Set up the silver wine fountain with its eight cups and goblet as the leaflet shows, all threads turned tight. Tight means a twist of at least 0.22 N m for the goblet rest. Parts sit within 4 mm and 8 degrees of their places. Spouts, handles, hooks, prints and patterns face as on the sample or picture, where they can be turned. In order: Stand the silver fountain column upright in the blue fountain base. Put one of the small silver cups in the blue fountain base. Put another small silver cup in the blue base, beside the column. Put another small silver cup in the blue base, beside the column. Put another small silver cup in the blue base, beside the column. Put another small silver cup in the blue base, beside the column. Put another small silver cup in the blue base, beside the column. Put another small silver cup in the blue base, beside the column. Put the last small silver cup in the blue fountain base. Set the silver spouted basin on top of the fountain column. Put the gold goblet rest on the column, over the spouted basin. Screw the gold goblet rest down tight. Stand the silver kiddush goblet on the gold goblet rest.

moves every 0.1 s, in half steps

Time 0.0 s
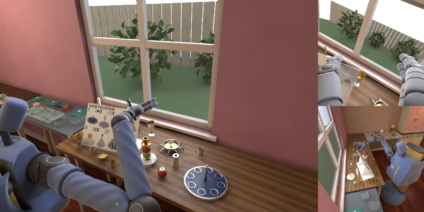C527 R469648550528515595592467479152t500408677i515590678m485590678e481667372

R496496498
R497492500
R497478500e492482488
R497462500e495468491
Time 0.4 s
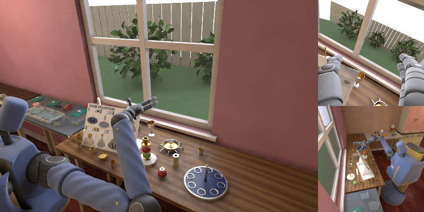C527 R469645550528515595592467479152t500408677i515590678m485590678e481666372

R494448500e495456491
R494448500e495456491
R496452501e493456490
R497454500e493460490
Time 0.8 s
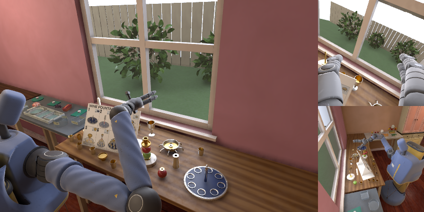C527 R469637550528515595592467479152t500408677i515590678m485590678e482657373

R496460498e492460486
R496456498e492456486
R494452500e491450484
R496460501e488450481
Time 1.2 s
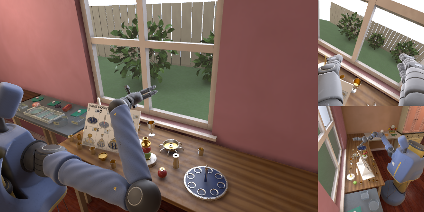C527 R469627550528515595592467479152t500408677i515590678m485590678e482648373

R497476500e488466481
hold
hold
hold
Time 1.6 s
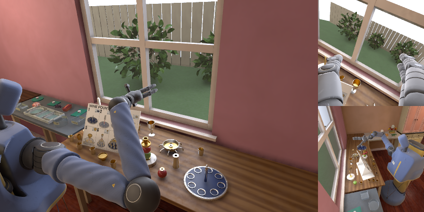C527 R469626550528515595592467479152t500408677i515590678m485590678e481644372

R494496500
hold
B496500498
B486499492
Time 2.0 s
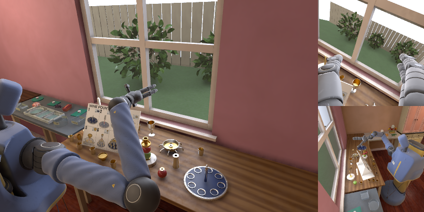C527 R469626549528515595592467478152t500408677i515590678m485590678e481644371

B472499484
B458498476
B447498470
B440498466
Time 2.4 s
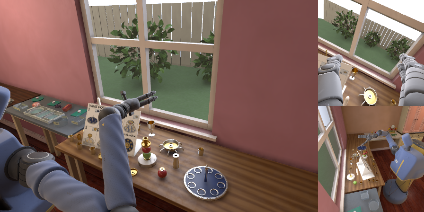C527 R469625518535515593590467471152t500408677i515590678m485590678e470644344

B438498465
B439498465
B443498467
B451499471
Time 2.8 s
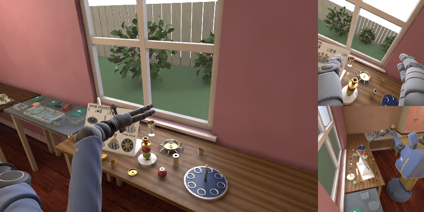C527 R467625478544515589587467463152t500408677i515590678m485590678e451644305

B463499478
R498498507 B477499487
hold
hold
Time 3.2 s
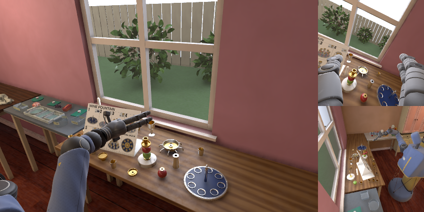C527 R465625465546515587585467460152t500408677i515590678m485590678e442644289

hold
hold
hold
hold
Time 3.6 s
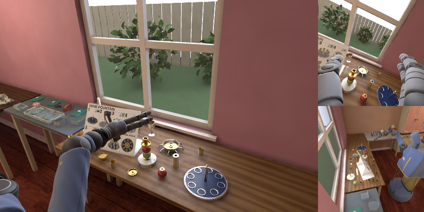C527 R465625466547515587585467460152t500408677i515590678m485590678e441644289

hold
hold
R497494500
R497488500e489490488
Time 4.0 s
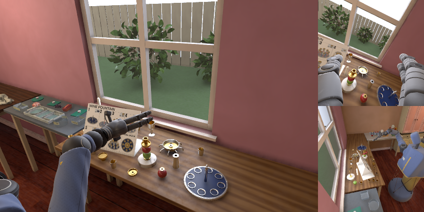C527 R466625466547515587585467460152t500408677i515590678m485590678e441644289

R494482500e489484488
R494474500e489476488
R496470501e489470488
R496462501e488462490
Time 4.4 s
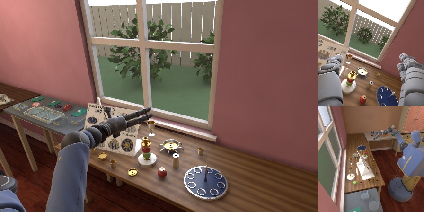C527 R465620466546515587585467460152t500408677i515590678m485590678e441640289

R496458501e492464491
R496450498e493460493
R497442500e492452491
R496442501e492450491
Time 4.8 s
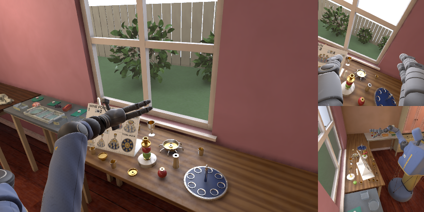C527 R466610466546515587585467460152t500408677i515590678m485590678e442632290

R494446503e490450490
R496452501e489452488
R496452498e488452487
R494448500e489452488
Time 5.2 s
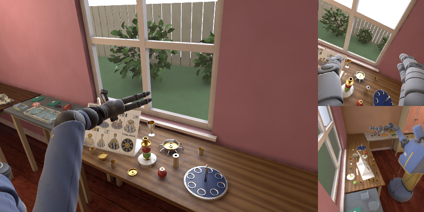C527 R465600466547515587585467460152t500408677i515590678m485590678e442622290

R494448500e489452488
R496450501e489450488
R496450501e488450487
R496450501e488450487
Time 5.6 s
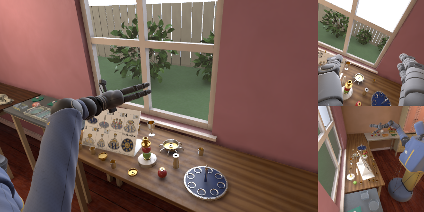C527 R465590466546515587585467460152t500408677i515590678m485590678e442612290

R496450501e488450487
R496448501e488450487
R494450500e488452487
R494450500e488454487
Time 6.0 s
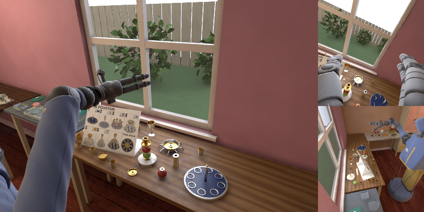C527 R465580466546515587585467460152t500408677i515590678m485590678e442602290

R494452500e488454487
R496450501e488454487
R496458501e486458485
R496462501e486460485
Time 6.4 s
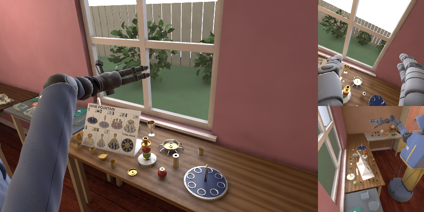C527 R465572466546515587585467460152t500408677i515590678m485590678e442593290

R494458500e488460487
R494454500e488458487
R494454500e488458487
R496452501e488456487
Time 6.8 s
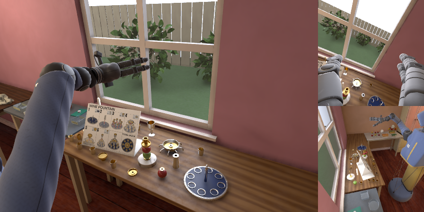C527 R465563466546515587585467460152t500408677i515590678m485590678e442585290

R496456501e488458487
R496456501e488458487
R494456500e488458487
R494454500e486456485
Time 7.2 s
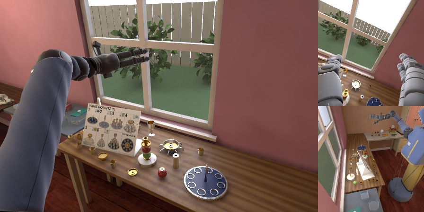C527 R465555466546515587585467460152t500408677i515590678m485590678e442577290

R494456500e486456485
R494454500e488454487
R496450501e488452487
R496450501e488450487
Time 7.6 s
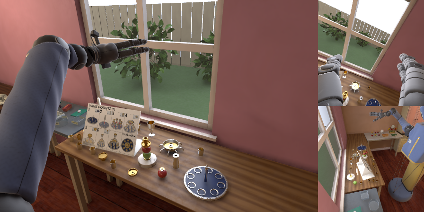C527 R466546466547515587585467460152t500408677i515590678m485590678e442567290

R494448500e486450485
R494448500e486450485
R494448500e486450485
R496450501e486450485
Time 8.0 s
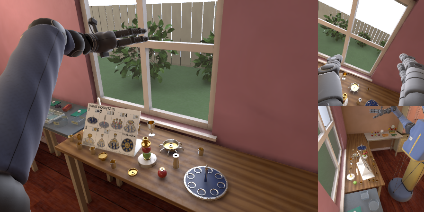C527 R466536466546515587585467460152t500408677i515590678m485590678e442557290

R496452501e483448485
R494456500e485454487
R493462501e483456483
R493468501e482460481
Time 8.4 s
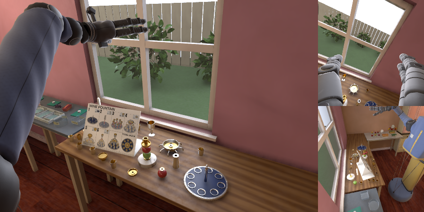C527 R466528466547515587585467460152t500408677i515590678m485590678e442548290

R494478500e482470484
R494482500e486484488
hold
hold
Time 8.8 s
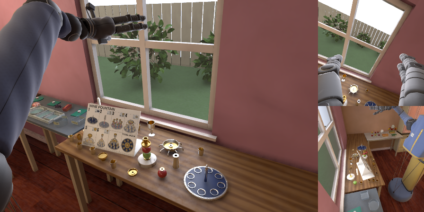C527 R466526466547515587585467460152t500408677i515590678m485590678e442544289

hold
hold
R504510507t500507500i500493500m500493500
R515528513499502501500t500512500i500488500m500488500
R528556518498506504500t500511500i500489500m500489500
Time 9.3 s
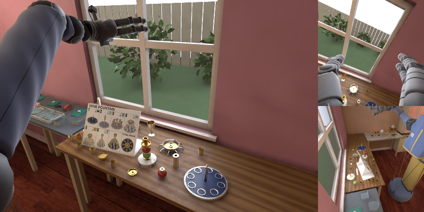C527 R468529467547515587585467460146t500415677i515583679m485583679e442545290

R533578521497510508500t500509499i500490499m500490499
R532594522495514510500t500507499i500489499m500489499
R526598519493516510500t500506500i500489500m500489500
R522602518491518511500t500506500i500488500m500488500
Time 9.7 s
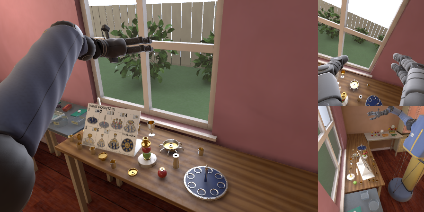C527 R475548471553521582584471454121t500426677i515569678m485569678e447546294

R521602516493518513500t500507500i500487500m500487500
R521604516493520513500t500508500i500488500m500488500
R521602516491520511500t500508500i500488500m500488500
R519602517491518511500t500509500i500488500m500488500
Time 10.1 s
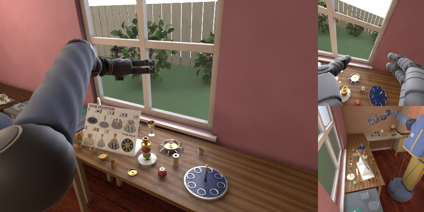C527 R481570474561530573579476444098t500434677i515555678m485555678e456551305

R521602516493518513500t500509500i500488500m500488500
R519604515494518514500t500509500i500488500m500488500
R519604515493518513500t500510500i500488500m500488500
R521602516493518513500t500509500i500495500m500495500
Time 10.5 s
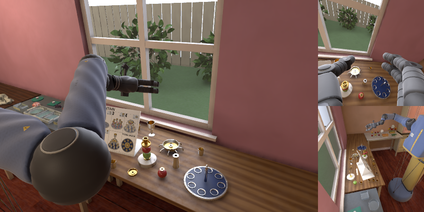C527 R487593478566539564574480436073t500445677i515541678m485541678e464560317

R521602516494518514500t500511500i500495500m500495500
R521604516494518514500t500512500
R521602516495518513500t500512500e523548547
R521600516495518513500t500506499i500494499m500494499e520542550
